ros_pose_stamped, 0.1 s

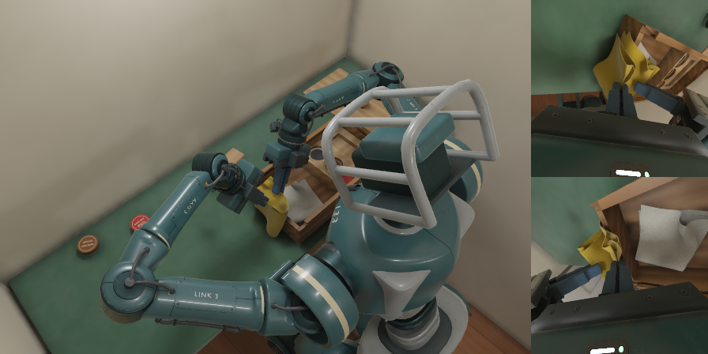R 324 21 111, -18 50 -85, -17 -86 -48, 3. L 325 77 117, -21 -48 -85, 14 -88 46, 3. Base. Camera -132 481 1013, 45 -41 -80, -69 -72 -2
right_pose: {position: {x: 0.3244, y: 0.0214, z: 0.1107}, orientation: {x: -0.959, y: 0.059, z: 0.110, w: 0.255}}
right_gripper: {position: 0.0031}
left_pose: {position: {x: 0.3250, y: 0.0767, z: 0.1173}, orientation: {x: 0.962, y: 0.043, z: -0.118, w: 0.244}}
left_gripper: {position: 0.0028}
base: {forward: 0.0000, left: 0.0000, turn_left: 0.000}

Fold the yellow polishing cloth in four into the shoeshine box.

right_pose: {position: {x: 0.3236, y: -0.0177, z: 0.0892}, orientation: {x: -0.959, y: 0.059, z: 0.110, w: 0.254}}
right_gripper: {position: 0.0049}
left_pose: {position: {x: 0.3241, y: 0.0385, z: 0.0973}, orientation: {x: 0.962, y: 0.042, z: -0.112, w: 0.246}}
left_gripper: {position: 0.0000}
base: {forward: -0.0002, left: 0.0000, turn_left: 0.000}
